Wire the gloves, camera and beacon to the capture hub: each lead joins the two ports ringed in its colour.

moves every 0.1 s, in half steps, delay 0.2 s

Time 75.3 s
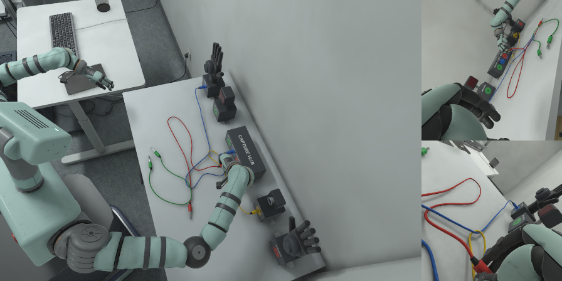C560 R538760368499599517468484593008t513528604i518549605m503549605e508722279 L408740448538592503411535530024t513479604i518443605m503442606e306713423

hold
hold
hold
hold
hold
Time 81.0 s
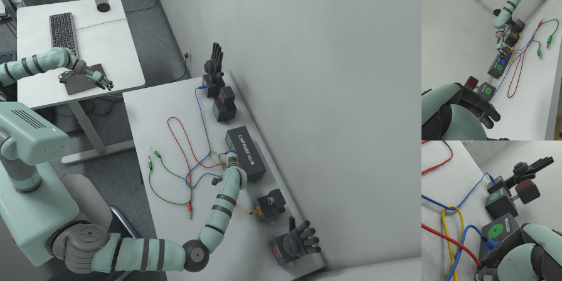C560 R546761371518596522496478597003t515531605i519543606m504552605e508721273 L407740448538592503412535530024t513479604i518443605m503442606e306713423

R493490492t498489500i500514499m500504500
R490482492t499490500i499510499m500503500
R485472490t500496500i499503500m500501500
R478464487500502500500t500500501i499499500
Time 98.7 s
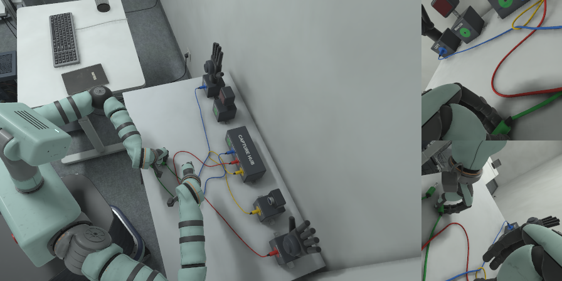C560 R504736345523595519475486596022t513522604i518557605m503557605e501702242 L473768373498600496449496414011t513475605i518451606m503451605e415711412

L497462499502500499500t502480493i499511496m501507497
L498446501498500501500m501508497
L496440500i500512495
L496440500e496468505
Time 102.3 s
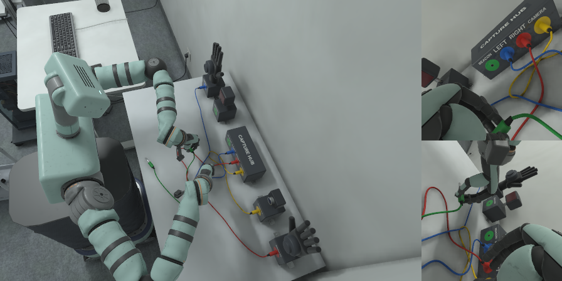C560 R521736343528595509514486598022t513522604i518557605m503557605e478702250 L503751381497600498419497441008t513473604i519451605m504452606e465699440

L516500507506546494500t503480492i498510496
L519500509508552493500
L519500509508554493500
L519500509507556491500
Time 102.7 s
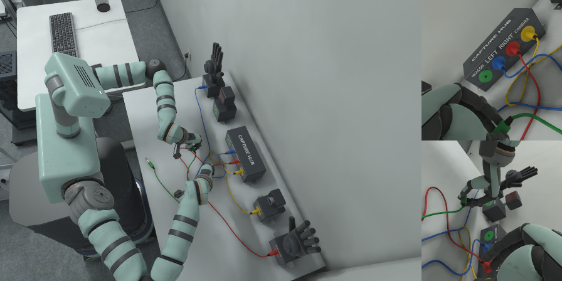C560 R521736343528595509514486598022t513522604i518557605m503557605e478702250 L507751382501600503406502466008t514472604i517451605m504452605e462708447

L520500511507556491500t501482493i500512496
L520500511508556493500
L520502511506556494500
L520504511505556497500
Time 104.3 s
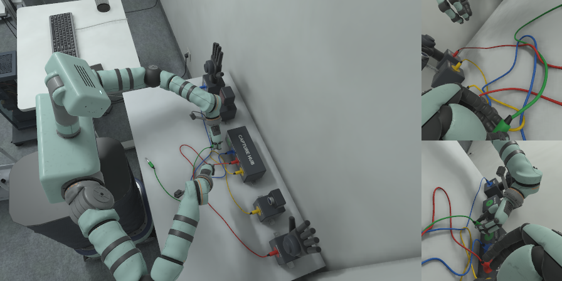C560 R521736343528595509514487598022t513522604i518557605m503557605e478702250 L530760391504600501466501594008t514472604i518450605m504452605e459722450

hold
hold
L502496503501502497500
L508494505501506497500
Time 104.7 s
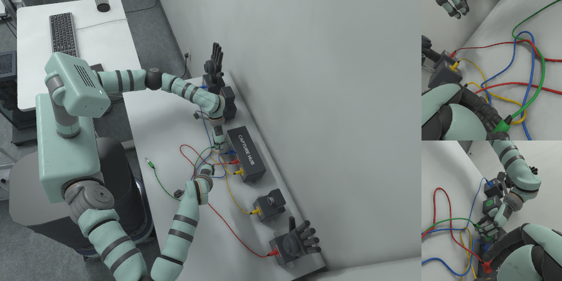C560 R521736343528595509514486598022t513522604i518557605m503557605e478702250 L531761392505600501468500595008t514472604i518450605m504452605e460722448

L510494506501506497500
L513494506501506497500
L516494507
L516496507
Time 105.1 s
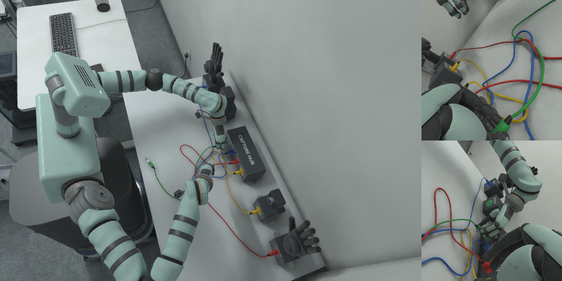C560 R521736343528595509514487598022t513522604i518557605m503557605e478702250 L533760393506600502472500596008t514472604i518450605m504452605e461721446

L517496509
L515498510
L511498507
L510496508
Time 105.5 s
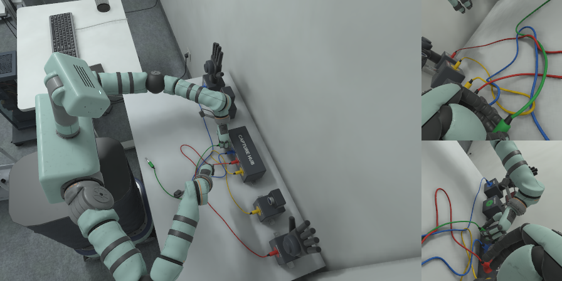C560 R521736343528595509514486598022t513522604i518557605m503557605e478702250 L537760394506600502473500596008t515472604i518451605m504452606e463720441

Lt498482493i499512495
hold
hold
L499498503t499491497i499506498m500504498
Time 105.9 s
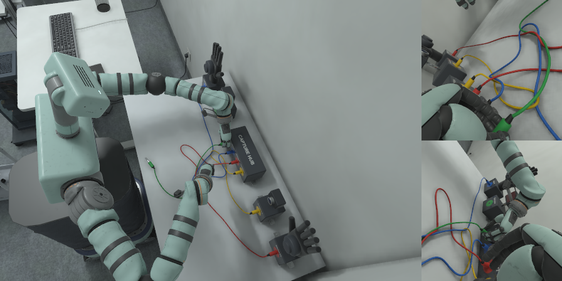C560 R521736343529595509514486598022t513522604i518557605m503557605e478702250 L539760394506600502473500596008t515472604i519451605m504452606e463719440

L497498502501494497500t501500500i499500500m500501500
L497496502500488493500t500501500i500499500m500499500
L496498500501482490500t500501500i500498500m500498500
L490498499502474487500t500501500i500498500m500498500
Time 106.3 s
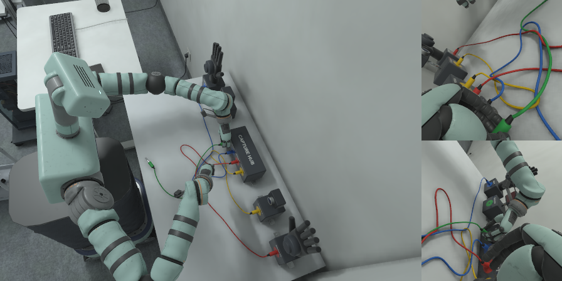C560 R521736343528595509514486598022t513522604i518557605m503557605e478702250 L539760394509600502469501595011t515474604i518450606m504450606e462720443

L484496496500470484500t500502500i500497500m500497500
L479498496499474487500t500504500i500496500m500496500
L479498496500480488500t500503500
L479498496499484491500t500501500
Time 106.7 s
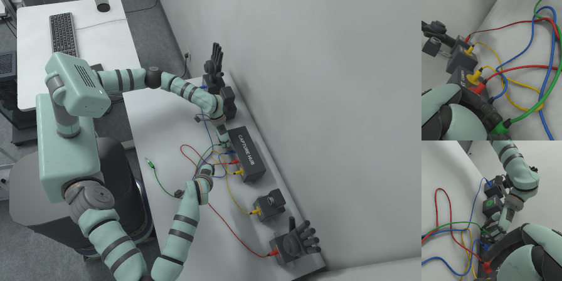C560 R521736343528595509514486598022t513522604i518557605m503557605e478702250 L537760394518598506450504587017t515476604i518447605m504447606e458722452

L479498496499486491500t499499500m500499499
hold
L495498499499498498500
L497498502500498500500t499500500
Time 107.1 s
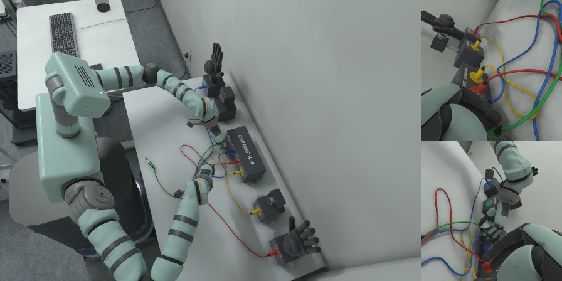C560 R521736343528595509514486598022t513522604i518557605m503557605e478702250 L534760393524597508442508581020t514477604i518445605m504444605e455723457

hold
Lt499500500
Lt499497500i499503500m499503500
Lt499495500i499505500m499505500
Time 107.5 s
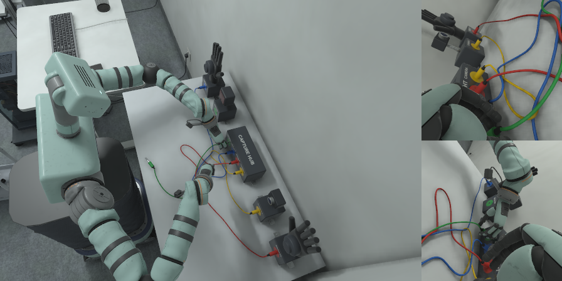C560 R521736343528595509514486598022t513522604i518557605m503557605e478702250 L534760393524597508441508581020t513477604i518445605m504444605e455723457

L498498501501500502500i500506500m500505500
Lt500495500i500506500m500499500
L497496502t500495500i500506500
L495496503499500498500t500495500i500506500
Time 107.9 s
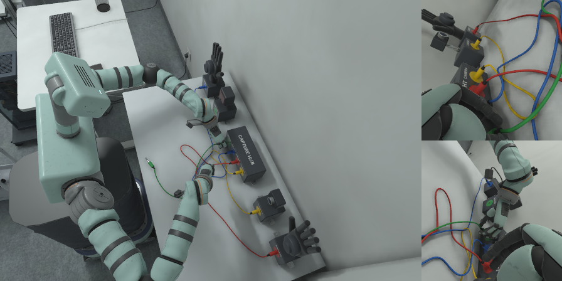C560 R521736343528595509514486598022t513522604i518557605m503557605e478702250 L534761393523597508441507581011t513472605i518451606m503446606e456722456

L498498504t500495500i500506500
L502498503t500494499i500502499
L508496505t500497499i500504498m500502499
L514496508t501483494i498514495m500507498
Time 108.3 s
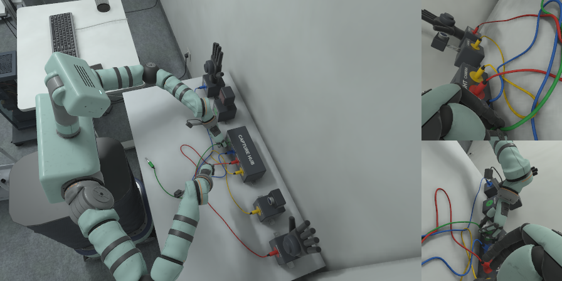C560 R521736343528595509514486598022t513522604i518557605m503557605e478702250 L534760393523597508442507581007t513469605i518454606m503444606e455723457

L519498509t504469484i497522489m501512495
L523498512t505460475i497528483m501514494
L525496515
L517496513i497526484
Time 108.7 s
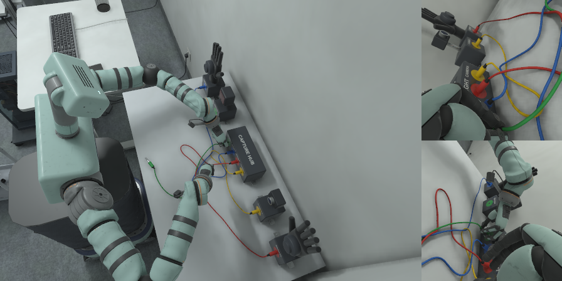C560 R520736343529595509514486598022t513522604i518557605m503557605e478702250 L537761394523597508442507581003t514469605i518458605m504448604e457723454

L510496508
hold
hold
L502496508t504462477i497526485
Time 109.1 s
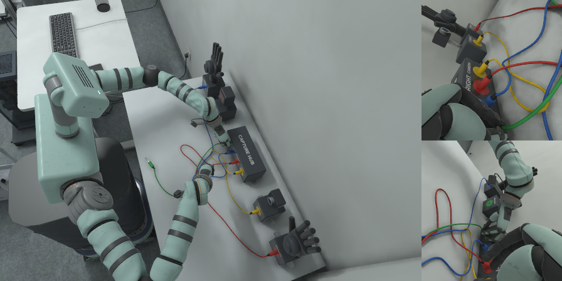C560 R520736343529595509514486598022t513522604i518557605m503557605e478702250 L538761394523597508442507581003t515468605i518458605m504448604e457723453

L499496505t502471485i498517491m500508497
L495494503t500492496i499500498m499501499
L492494502t499508500i501486501m499496501
L491488501t499511500i500484501m499496501
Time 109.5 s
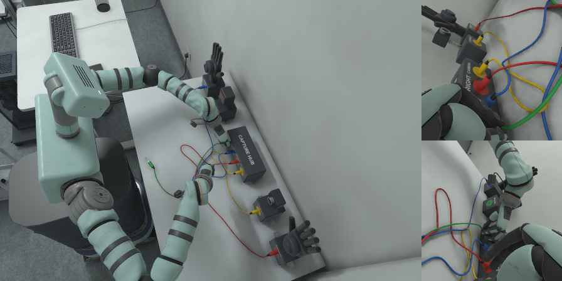C560 R521736343528595509514486598022t513522604i518557605m503557605e478702250 L538761394523597508442507581004t514468605i518456606m504447605e457723454

L487480498t499512500i500486499m500497500
L481470495t500506500i500495499m500498500
L477464493i500500499m500499500
L470464485498492501500t500499500
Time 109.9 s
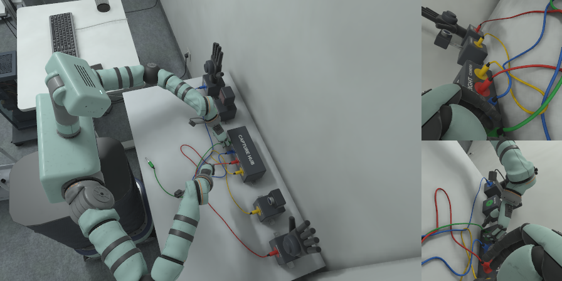C560 R521736343528595509514486598022t513522604i518557605m503557605e478702250 L536757394524597508441507581025t513479604i518441605m503443605e456721456

L462466476498480504500t500499500m500501500
L451472459497466506500i500501500
L438480446493454509500
L431482438492448510500
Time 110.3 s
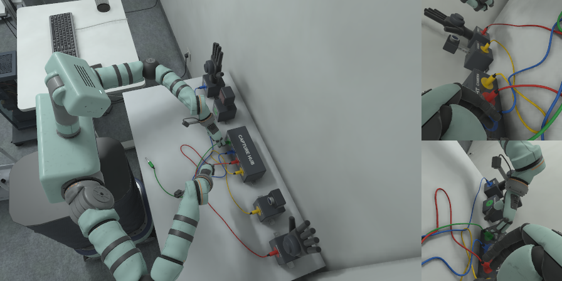C560 R521736343528595509514487598022t513522604i518557605m503557605e478702250 L527751388520597510430507571023t513479604i518442605m503443605e456716457

L430484437492444510500
L430486437492440510500
L429490435491440508500
L429494435490442506500
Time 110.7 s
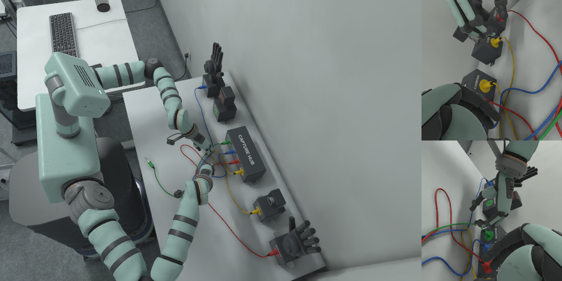C560 R521736343528595509514487598022t513522604i518557605m503557605e478702250 L512748374509599510406505535023t513478604i518443605m503443605e462709449

L430496437489442504500
L432496440489444504500
L438496446489448504500
L452496458492460502500
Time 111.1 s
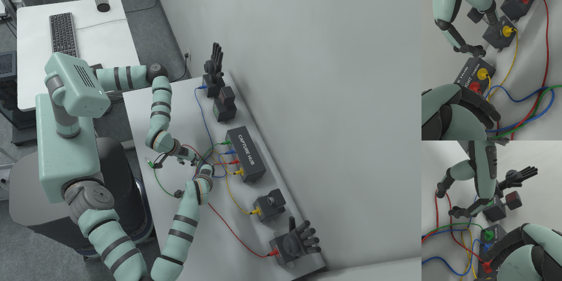C560 R521736343528595509514487598022t513522604i518557605m503557605e478702250 L496748360502600504400502492023t513478604i518443605m503443605e467698431

L469496474494474501500
L482496490497486502500
hold
hold
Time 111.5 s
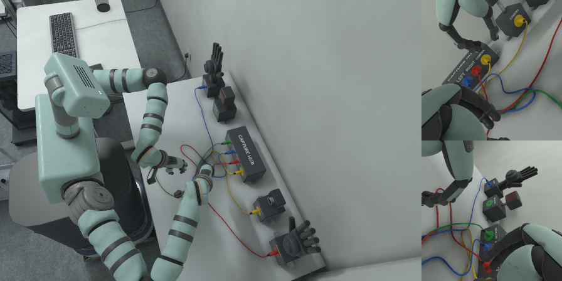C560 R521736343528595509514486598022t513522604i518557605m503557605e478702250 L489748353500600500405500470023t513478604i518443605m503443605e467690420

hold
B500500501
B495499509
B488496523
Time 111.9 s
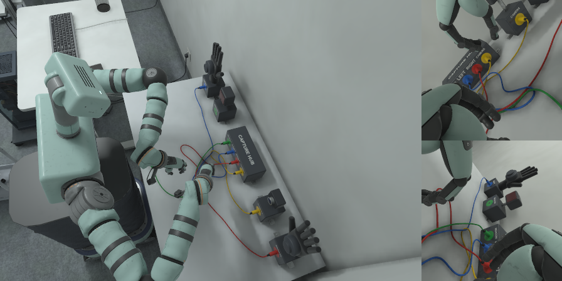C560 R521736343528595509514486598022t513522604i518557605m503557605e478702250 L489748353500600500405500470023t513478604i518443605m503443605e467690420

B480493539
B473490551
B468488560
B466487566
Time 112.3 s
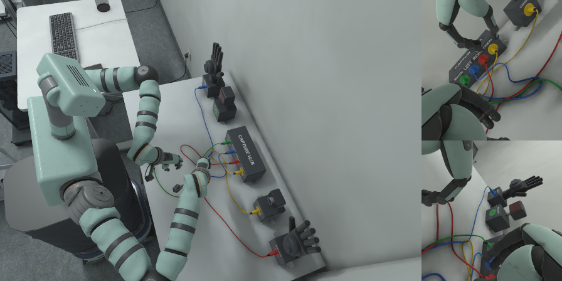C560 R515736353527595512503487599022t513522604i518557605m503557605e482701255 L482748359500600500409500460023t513478604i518443605m503443605e452690422

L500498500 B466487566
B468488561
B472490553
B478492542
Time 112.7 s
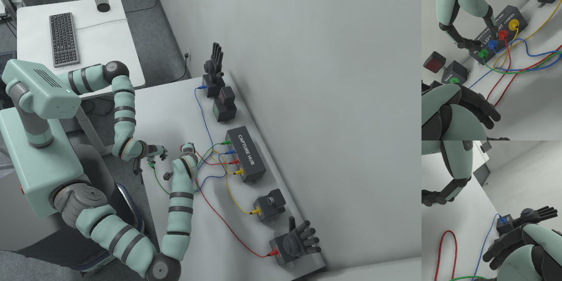C560 R500736368524595517484486598022t513522604i518557605m503557605e488702266 L467748367500600500418500442023t513478604i518443605m503443605e426690424

B486495527
B495498511
hold
hold
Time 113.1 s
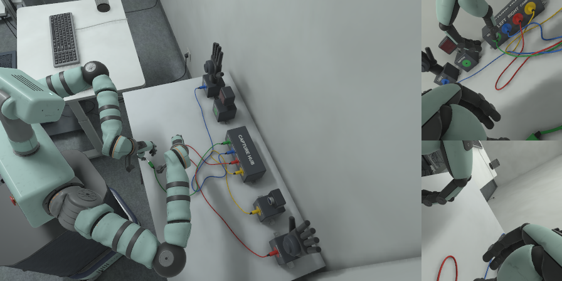C560 R493736373523595520475486596022t513522604i518557605m503557605e491702271 L460747370500600500424500435023t513478604i518443605m503443605e414691423

hold
hold
L494512497
L497534499
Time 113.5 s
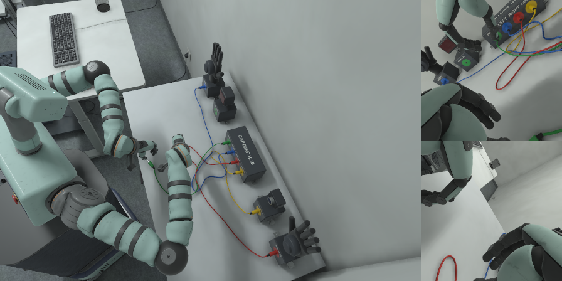C560 R494736374523595519475487596022t513522604i518557605m503557605e491702271 L461748370500600500424500435023t513478604i518443605m503443605e414690423

L500558500500502500500
L498572497499502498500
L498564497e503558498
L496550498e502550499
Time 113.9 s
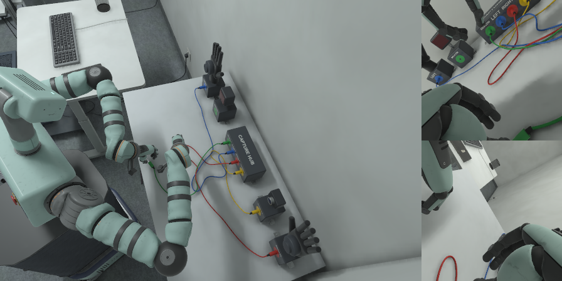C560 R494736374523595519475487596022t513522604i518557605m503557605e491702271 L461760370500600500423500436023t513478604i518443605m503443605e415699422

L496532498
L497516499
hold
L496500500500502500500
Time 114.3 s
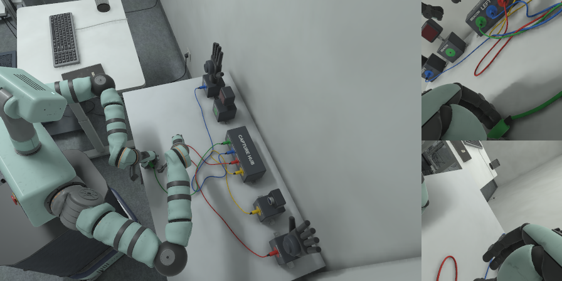C560 R494736374523595519475486596022t513522604i518557605m503557605e491702271 L461769369500600500423500436023t513479604i518443605m503443605e416706422

hold
hold
L498498501498500504500t499498500i500502500m500503500
L498498501496500505500t500496500i500504500m500505500
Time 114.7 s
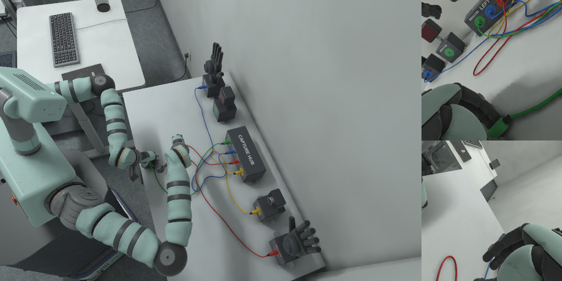C560 R494736374523595519475486596022t513522604i518557605m503557605e491702271 L461769369500600500423500437022t513478604i518443605m503443605e416706422

Lt500496500m500505500
L497496499498500501500t500496500i500504500m500505500
Lt500496500i500505500m500505500
Lt500496500i500504500m500505500
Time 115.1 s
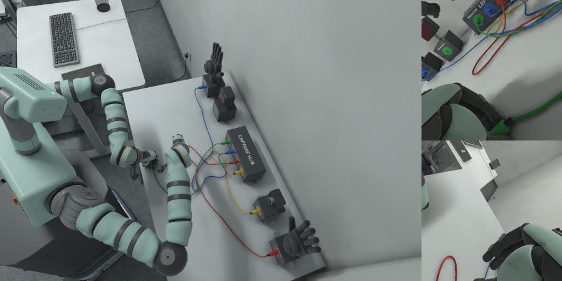C560 R494736374523595519475487596022t513522604i518557605m503557605e491702271 L461768369498600498423497437014t513474604i518446605m503449605e415706422

Lt500501500i500505500m500500499
Lt500498500i500501500m500501500
L496490500502500499500t500490497i499504498m500503498
L496480500t501482494i499508497m500506498
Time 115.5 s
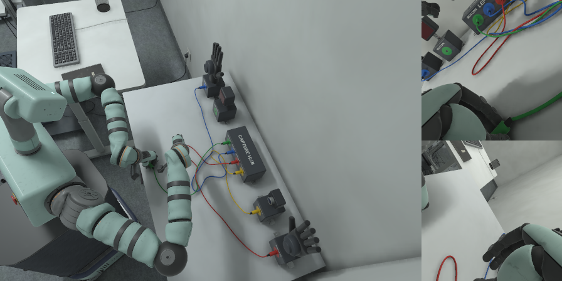C560 R494736374523595519475486596022t513522604i518557605m503557605e491702271 L461768369498600498423497437012t513475605i518450606m503450605e415706423

L497464499t502479492i499511495m500508496
L498448501t502481493
L498438501498500501500i500512496
L497440499
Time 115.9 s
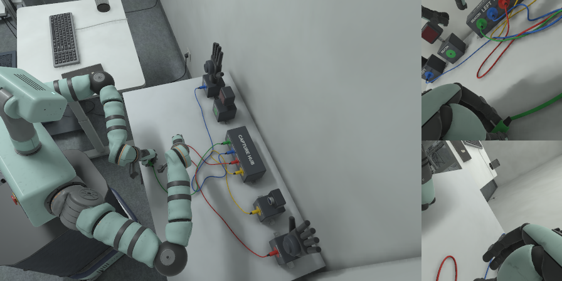C560 R494736374523595519475486596022t513522604i518557605m503557605e491702271 L461761369498600498423498437008t513472604i517450605m503451605e415701423

L497454499
L497468499
L497482499
Le501510502
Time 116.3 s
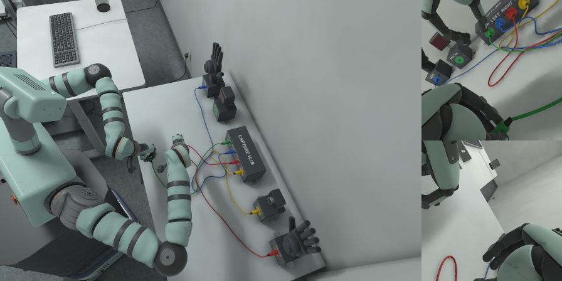C560 R494736374523595519475486596022t513522604i518557605m503557605e491702271 L461751369498600498423497437008t513472604i518451605m503451605e414693423

hold
hold
B500500499
B504502491
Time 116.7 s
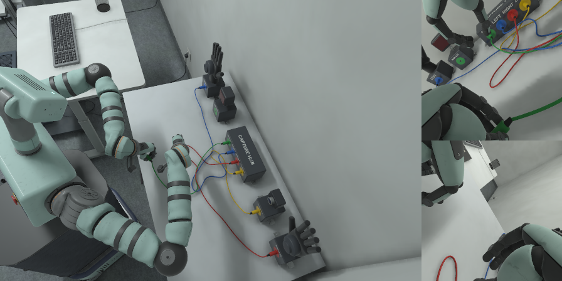C560 R494736374523595519475486596022t513522604i518557605m503557605e491702271 L461751369498600498423497437008t513472604i518451605m503451605e414694423

B510504477
B516506461
B521509448
B525510439
